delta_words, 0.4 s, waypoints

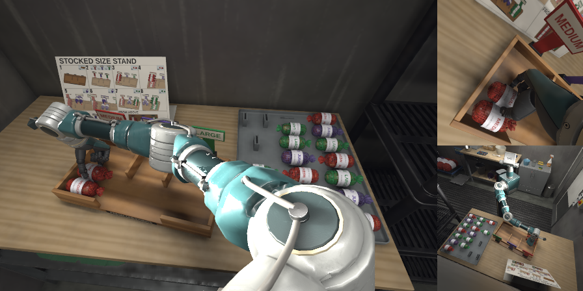R -414 588 417, -9 89 -45, 21 46 86, 33, tips 15 14 124, 15 78 126, 6 45 63, -10 42 56, -22 42 51. Base. Head -55 48. Camera 1472, 0 75 67, 100 0 0

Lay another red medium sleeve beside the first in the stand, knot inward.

R down 6 tipleft 1 open 3t500499500i500501500m500500500r500500500l500500500 B500500500 E500500
